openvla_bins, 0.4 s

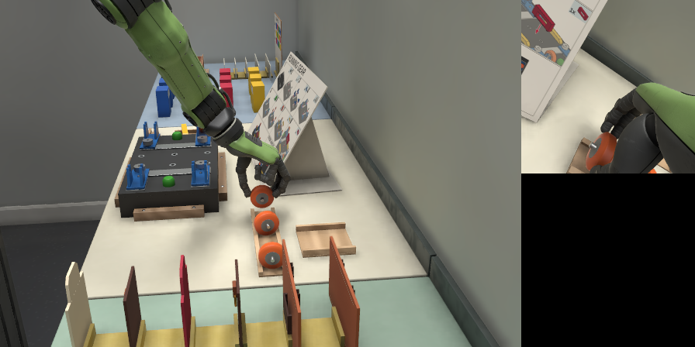R 3 35 1196, 4 91 41, 100 -6 2, 42, tips 15 18 124, 23 74 125, 7 75 125, -10 42 57. Base. Camera 566, -3 -92 -39

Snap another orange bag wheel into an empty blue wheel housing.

98 82 163 154 174 138 72 128 128 128 128 128 128 128 128 128 128 128 128 128 128 128
